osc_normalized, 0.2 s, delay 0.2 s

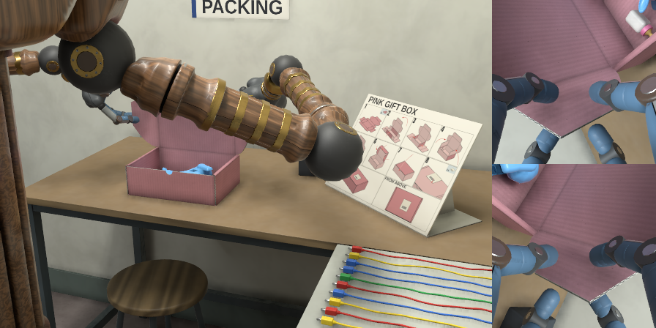R 768 -262 215, 56 57 -60, 80 -18 58, 50, tips 0 -36 179, 36 0 178, 0 34 178, -37 0 178. L 761 100 218, 58 -55 -60, -79 -20 -58, 49, tips 0 35 179, 35 0 178, 0 -34 178, -36 0 178. Base. Camera -758 -822 626, 89 33 -32, 34 -94 -1

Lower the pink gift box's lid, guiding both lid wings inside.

[-0.066, -0.100, 0.096, 0.001, -0.001, -0.153, 0.00, 0.000, -0.020, 0.003, 0.032, 0.002, -0.004, -0.001, 0.030, 0.003, -0.029, -0.001, -0.003, -0.075, 0.095, 0.090, -0.002, 0.001, 0.136, 0.00, 0.000, 0.036, -0.001, 0.034, 0.000, -0.004, 0.001, -0.035, -0.004, -0.036, 0.000, -0.004, 0.000, 0.000, 0.000]
